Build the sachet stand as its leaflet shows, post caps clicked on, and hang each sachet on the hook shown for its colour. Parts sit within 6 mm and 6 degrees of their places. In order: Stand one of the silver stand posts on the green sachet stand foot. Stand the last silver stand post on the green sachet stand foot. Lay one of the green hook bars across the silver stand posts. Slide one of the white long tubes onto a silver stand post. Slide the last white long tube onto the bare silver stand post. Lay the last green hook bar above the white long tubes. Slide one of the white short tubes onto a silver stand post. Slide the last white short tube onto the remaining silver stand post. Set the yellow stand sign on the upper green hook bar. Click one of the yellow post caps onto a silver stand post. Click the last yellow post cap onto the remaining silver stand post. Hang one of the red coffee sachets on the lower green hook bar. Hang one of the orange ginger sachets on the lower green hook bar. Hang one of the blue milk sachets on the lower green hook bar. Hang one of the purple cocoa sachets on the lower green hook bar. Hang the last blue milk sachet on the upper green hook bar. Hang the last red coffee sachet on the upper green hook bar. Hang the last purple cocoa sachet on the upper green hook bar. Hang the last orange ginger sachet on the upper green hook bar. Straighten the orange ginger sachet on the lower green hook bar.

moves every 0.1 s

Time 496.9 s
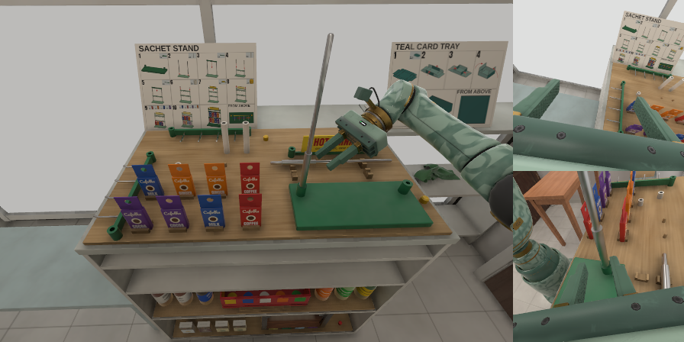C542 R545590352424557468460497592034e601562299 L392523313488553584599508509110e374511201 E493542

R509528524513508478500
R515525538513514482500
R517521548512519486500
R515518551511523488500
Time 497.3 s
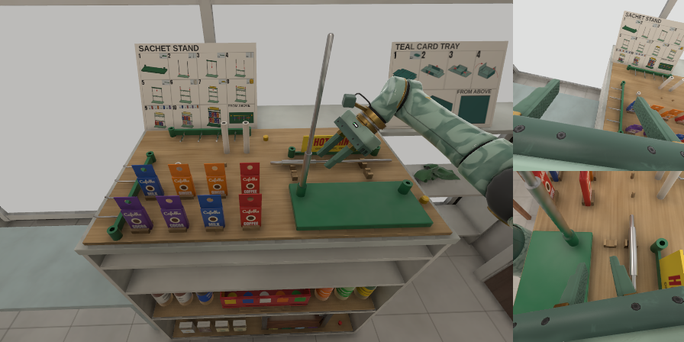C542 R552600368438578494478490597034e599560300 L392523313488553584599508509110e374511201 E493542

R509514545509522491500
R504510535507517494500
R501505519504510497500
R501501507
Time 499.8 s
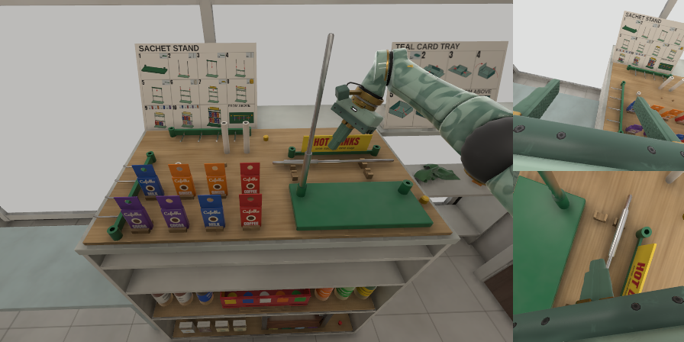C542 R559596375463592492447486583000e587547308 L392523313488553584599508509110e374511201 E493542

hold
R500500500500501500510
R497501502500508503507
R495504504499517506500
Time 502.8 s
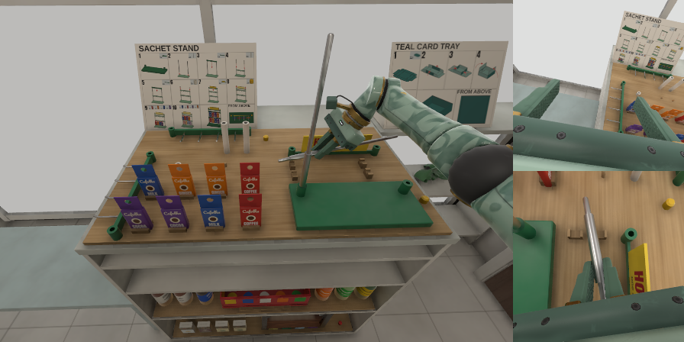C542 R551605379449586501473483595015e586555307 L392523313488553584599508509110e374511201 E493542

R523480491506467483500
R524479491508465483500
R525480492510464484500
R526481492512463485500
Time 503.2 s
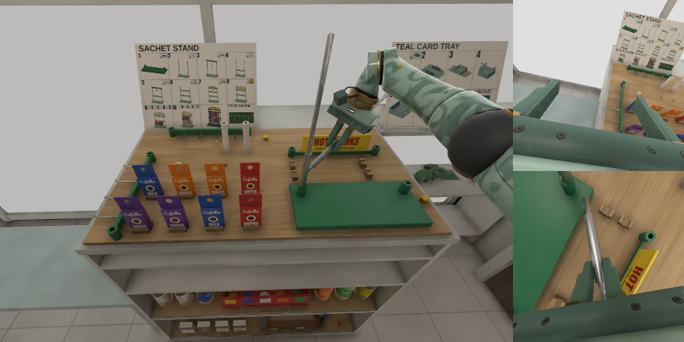C542 R561597376472596491429486568015e583544309 L392523313488553584599508509110e374511201 E493542

R525482493514463488500
R524483494515464490500
R523483494516465493500
R523483494517465495500
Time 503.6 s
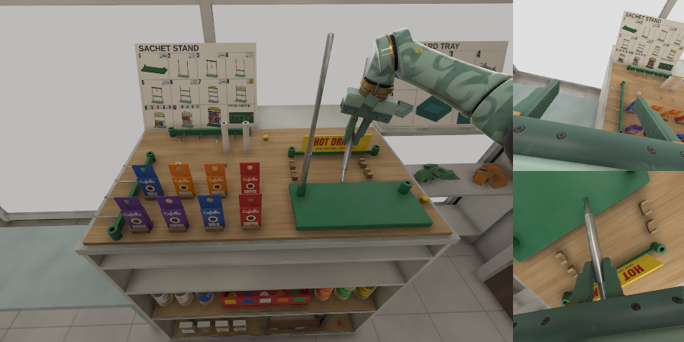C542 R570590373490599502403489520015e597540304 L392523313488553584599507509110e374511201 E493542

R523483494518465498500
R522484494519464500500
R521484493519464503500
R521485491517465505500
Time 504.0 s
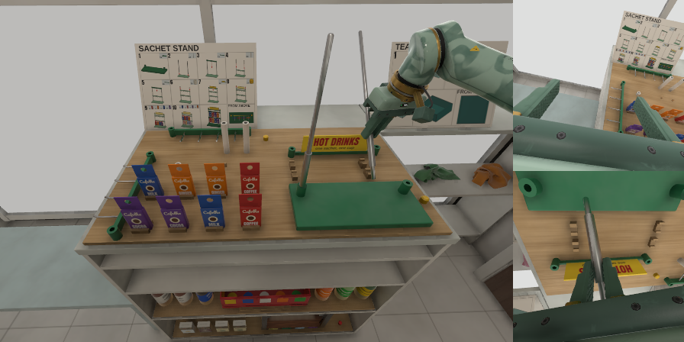C542 R579583371485596523406493466015e615540293 L392523313488553584599507509110e374511201 E493542

R522486489516466508500
R522487488516466510500
R522489486514468511500
R520491484512471512500
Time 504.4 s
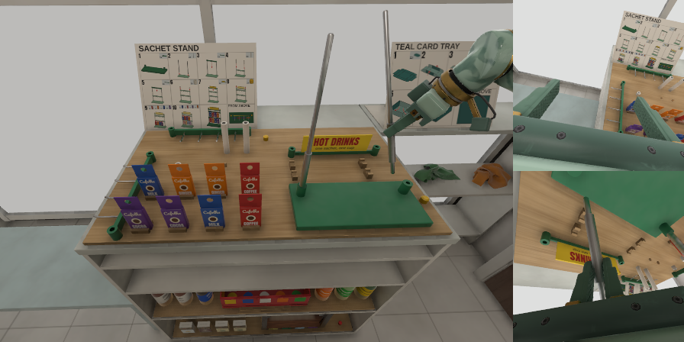C542 R588578366461587530434496425015e626542281 L392523313488553584599507509110e374511201 E493542

R520493482510473513500
R520494481509474513500
R519495479507476514500
R517496477506477514500
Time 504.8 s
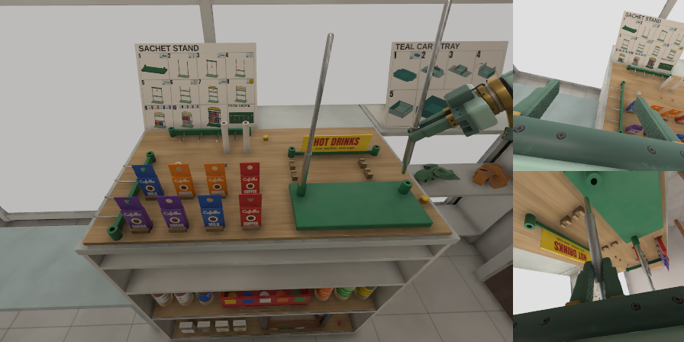C542 R596576358436573522467499406015e630544275 L392523313488553584599507509110e374511201 E493542

R515496478504479513500
R512497481503482511500
R507498489501489507500
R502499495
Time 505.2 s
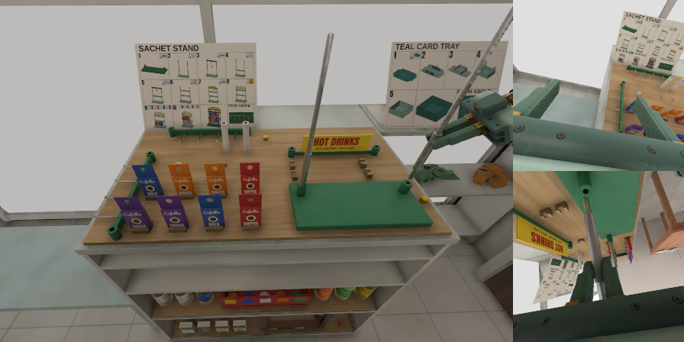C542 R601574350421561508491502400015e630545276 L392523313488553584599508509110e374511201 E493542

R499499499499499501500
hold
hold
hold
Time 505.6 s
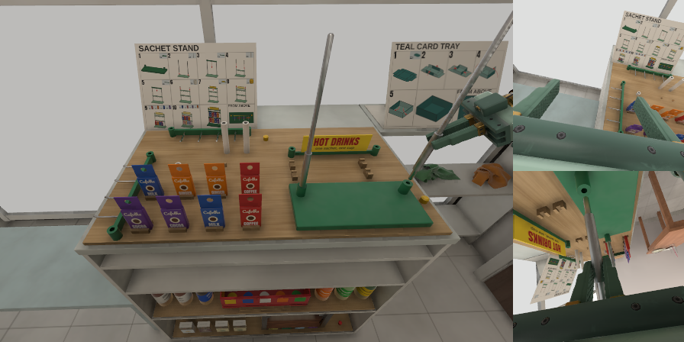C542 R601574350421561507492501400015e629545276 L392523313488553584599508509110e374511201 E493542

hold
R501507500499500499500
R502513500
R501514500
R501510500
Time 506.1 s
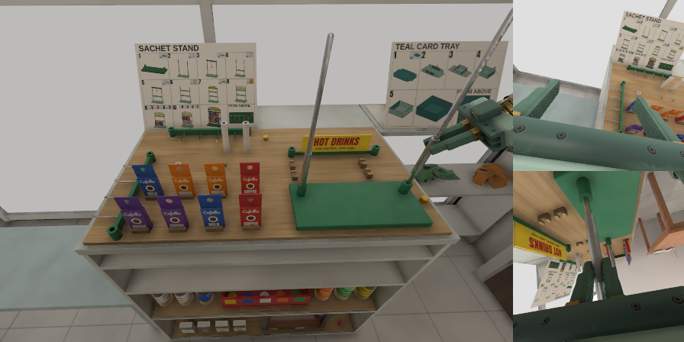C542 R601578350421561506492500400015e629546277 L392523313488553584599508509110e374511201 E493542

R501506499
hold
hold
R501506500
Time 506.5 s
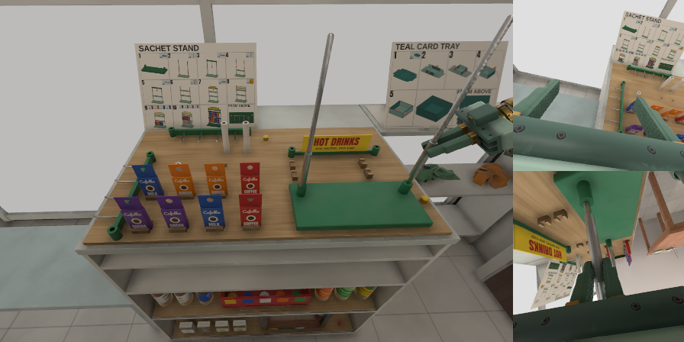C542 R601580350421561507492500400015e629547277 L392523313488553584599508509110e374511201 E493542

R501511500
R501512500
R501509499
R501508499
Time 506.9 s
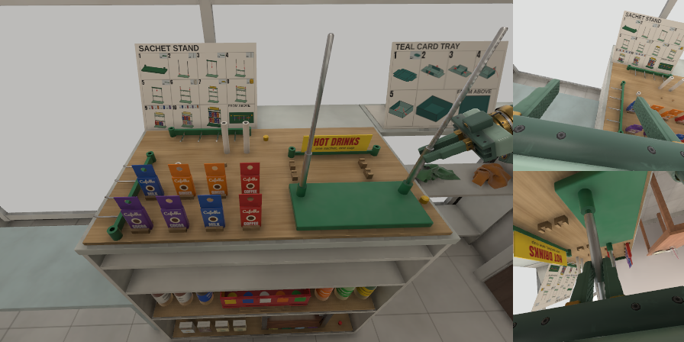C542 R601584350421561506492500400015e628549277 L392523313488553584599507509110e374511201 E493542

R501507499500500499515
R500504500
R500502500
hold
